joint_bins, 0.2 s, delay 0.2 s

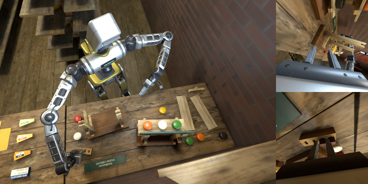R joints 86 57 -120 46 -55 88 23, 413 -491 57, -31 29 -91, -67 -74 -1, 24. L joints 80 73 -99 127 121 -30 35, 358 106 179, 14 -83 -53, 9 -53 85, 39. Torso joints 445. Base. Camera 667 -215 1119, -32 29 -90, 61 79 4

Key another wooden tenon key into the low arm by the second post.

127 127 128 128 128 128 128 56 128 128 128 128 128 128 128 90 128 128 128 128
